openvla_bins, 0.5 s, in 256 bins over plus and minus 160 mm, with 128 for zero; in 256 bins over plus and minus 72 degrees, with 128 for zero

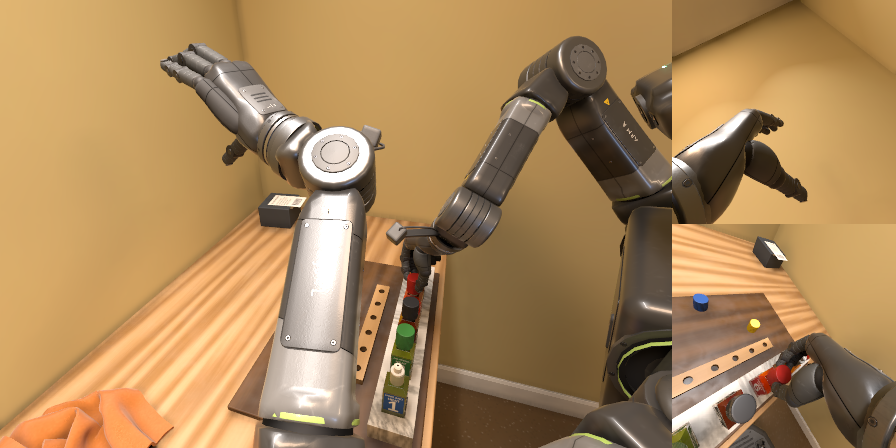R 159 112 675, 1 87 49, -20 -47 86, 22, tips 16 28 124, 24 66 126, 6 66 125, -10 43 56, -22 41 51. L -160 -142 436, -73 3 68, 29 92 28, 96, tips 15 12 123, 21 -106 124, 4 -106 125, -13 -107 122, -28 -104 102. Camera 574, -2 -87 -49

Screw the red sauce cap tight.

129 128 128 129 151 142 63 126 117 131 129 134 130 128 133 129 128 128 128 128 128 128 128 128 128 128 128 128 255 128 128 128 128 128 128 128 128 128 128 128 128 128 128 128
